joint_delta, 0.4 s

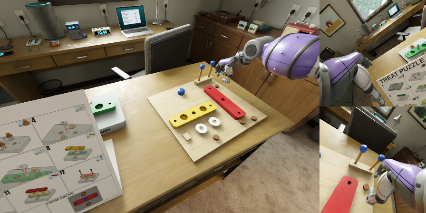R joints 99 79 -76 72 84 -45 7, 543 -572 58, 0 0 -100, 97 -23 0, 20, tips 17 22 106, 17 72 108, 7 43 74, -10 41 66. L joints 143 82 -70 105 89 -95 23, 453 398 347, 0 0 -100, -100 0 0, 96, tips 15 12 123, 21 -106 124, 4 -106 125, -13 -107 122. Torso joints 359. Base. Head -27 45. Camera 178 -37 440, 62 -32 -71, -46 -89 0

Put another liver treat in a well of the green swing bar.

R469490493486504540499501t500500500i500500499m500500500r500500500
